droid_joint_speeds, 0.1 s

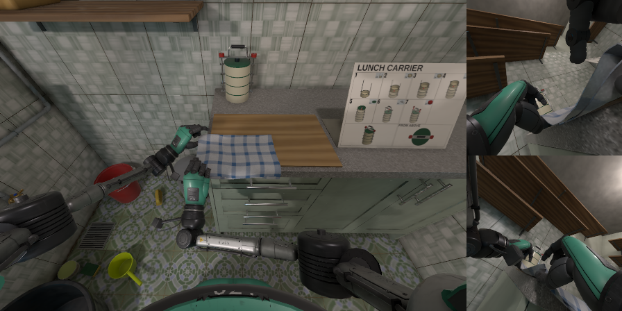R joints 34 -3 -89 66 -82 -89 110, 465 123 940, 97 -5 -24, 24 -2 97, 14, tips 15 26 124, 15 67 126, 7 43 75, -10 40 66, -21 39 60. L joints 48 33 -74 53 32 54 31, 620 110 945, 62 -72 -33, -22 24 -95, 14, tips 15 -26 124, 15 -68 125, 6 -43 74, -9 -40 66, -21 -39 60. Torso joints 333. Base. Head 0 45. Camera 101 0 1389, 67 0 -74, 0 -100 0

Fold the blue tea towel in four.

[-0.02, -0.01, -0.01, -0.02, -0.01, -0.02, 0.01, 0.90, 0.000, 0.000, 0.000, 0.000, 0.000, 0.000, 0.000, 0.000, 0.000, 0.000, 0.000, 0.000, 0.000, 0.000, 0.000, -0.01, 0.01, 0.01, 0.03, 0.00, 0.00, -0.01, 0.90, 0.005, -0.032, -0.010, 0.006, 0.034, -0.010, 0.000, 0.000, 0.000, 0.000, 0.000, 0.000, 0.000, 0.000, 0.000, 0.000, 0.000, 0.000, 0.00, 0.00, 0.00]
